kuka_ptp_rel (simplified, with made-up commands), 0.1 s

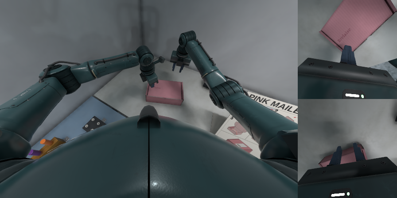R joints 57 11 -34 58 30 -97 39, 628 -186 134, 17 -3 -98, -30 -95 -3, 36. L joints 71 15 -81 85 68 -80 1, 495 -19 130, 13 -18 -98, -92 -39 -5, 0. Torso joints 452. Base. Head 0 56. Camera 100 0 568, 56 0 -83, 0 -100 0

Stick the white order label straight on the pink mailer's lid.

R: PTP_REL {A1 -1.80, A2 0.94, A3 -1.17, A4 4.71, A5 -5.32, A6 -0.87, A7 7.77}
L: PTP_REL {A1 -1.09, A2 0.28, A3 2.90, A4 -2.57, A5 1.29, A6 1.13, A7 5.33}
